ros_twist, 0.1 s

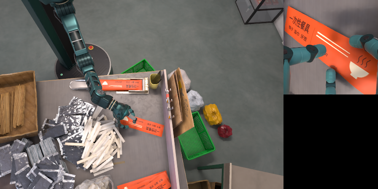R 788 -244 781, 62 11 -78, -76 -14 -63, 53, tips 0 -17 146, 36 21 153, -40 23 152. Camera 960 -468 1862, -20 33 -92, 79 61 5

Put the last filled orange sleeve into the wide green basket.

twist: {linear: {x: -0.007, y: 0.009, z: 0.061}, angular: {x: 0.00, y: 0.00, z: 0.00}}
gripper: {position: 0.040}
thumb: {thumb_x: 0.000, thumb_y: -0.013, thumb_z: 0.002}
index: {index_x: 0.011, index_y: 0.010, index_z: 0.010}
middle: {middle_x: -0.019, middle_y: 0.009, middle_z: 0.002}
